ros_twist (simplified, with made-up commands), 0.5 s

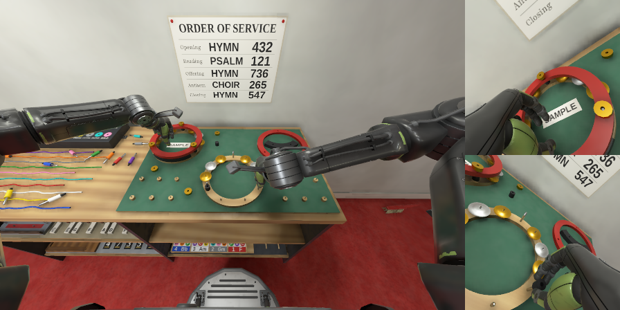R 404 -91 76, 0 1 -100, 100 -8 0, 11, tips 15 34 124, 23 60 125, 6 61 125, -10 42 58, -21 41 53. L 602 268 94, -1 1 -100, -99 -13 1, 28, tips 15 -25 124, 24 -69 125, 6 -69 125, -10 -40 66, -22 -39 59. Base. Head 0 46. Camera 104 1 515, 70 0 -72, 0 -100 0

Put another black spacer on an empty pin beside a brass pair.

right_twist: {linear: {x: 0.002, y: 0.001, z: -0.034}, angular: {x: 0.00, y: 0.00, z: 0.00}}
right_gripper: {position: 0.000}
right_thumb: {thumb_x: 0.000, thumb_y: 0.000, thumb_z: 0.000}
right_index: {index_x: 0.000, index_y: 0.000, index_z: 0.000}
right_middle: {middle_x: 0.000, middle_y: 0.000, middle_z: 0.000}
right_ring: {ring_x: 0.000, ring_y: 0.000, ring_z: 0.000}
right_little: {little_x: 0.000, little_y: 0.000, little_z: 0.000}
left_twist: {linear: {x: 0.000, y: 0.000, z: 0.000}, angular: {x: 0.00, y: 0.00, z: 0.00}}
left_gripper: {position: 0.028}
left_thumb: {thumb_x: 0.000, thumb_y: 0.000, thumb_z: 0.000}
left_index: {index_x: 0.000, index_y: 0.000, index_z: 0.000}
left_middle: {middle_x: 0.000, middle_y: 0.000, middle_z: 0.000}
left_ring: {ring_x: 0.000, ring_y: 0.000, ring_z: 0.000}
left_little: {little_x: 0.000, little_y: 0.000, little_z: 0.000}
cmd_vel: {linear: {x: 0.000, y: 0.000}, angular: {z: 0.000}}
head: {pan: 0.00, tilt: 0.00}
